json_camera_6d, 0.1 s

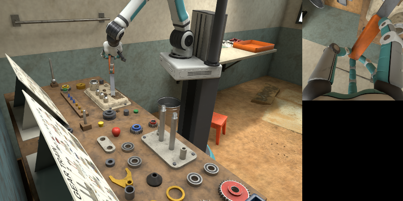R -231 -257 1272, -23 31 92, -94 -33 -13, 21, tips 0 -17 144, 91 -29 144, 12 20 145, -9 12 144, -89 -29 145. Base. Camera 572, 4 -89 -45
{"arm": {"position": [-0.231, -0.257, 1.272], "rotation": [-0.265, 0.890, -0.371, -0.935, -0.331, -0.126], "gripper": 0.021, "thumb": [0.000, -0.017, 0.144], "index": [0.091, -0.029, 0.144], "middle": [0.012, 0.020, 0.145], "ring": [-0.009, 0.012, 0.144], "little": [-0.089, -0.029, 0.145]}, "base": [0.000, 0.000, 0.000]}

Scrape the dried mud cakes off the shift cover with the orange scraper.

{"arm": {"position": [-0.236, -0.244, 1.244], "rotation": [-0.204, 0.904, -0.376, -0.933, -0.296, -0.205], "gripper": 0.006, "thumb": [0.001, 0.008, 0.126], "index": [0.089, -0.029, 0.145], "middle": [-0.015, -0.014, 0.106], "ring": [0.010, 0.007, 0.134], "little": [-0.089, -0.029, 0.145]}, "base": [0.000, 0.000, 0.000]}
